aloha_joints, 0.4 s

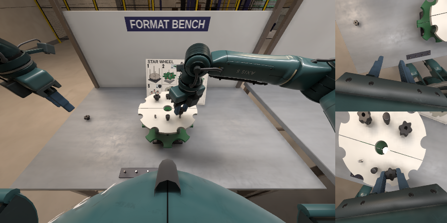R joints 96 30 -87 111 -92 86 52, 429 -52 233, 18 10 -98, 49 -87 0, 28. L joints 123 77 -100 120 -76 97 19, 374 328 309, 13 -6 -99, -42 -91 0, 43. Torso joints 412. Base. Head 0 45. Camera 111 0 542, 71 0 -71, 0 -100 0
[2.141, 1.348, -1.752, 2.088, -1.320, 1.693, 0.325, 0.40, 1.674, 0.520, -1.524, 1.933, -1.612, 1.504, 0.901, 0.26, 0.412, 0.000, 0.000, 0.000, 0.000, 0.785]

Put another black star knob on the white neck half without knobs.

[2.141, 1.349, -1.752, 2.088, -1.320, 1.693, 0.325, 0.40, 1.655, 0.526, -1.539, 1.950, -1.645, 1.486, 0.913, 0.00, 0.412, 0.000, 0.000, 0.000, -0.001, 0.782]
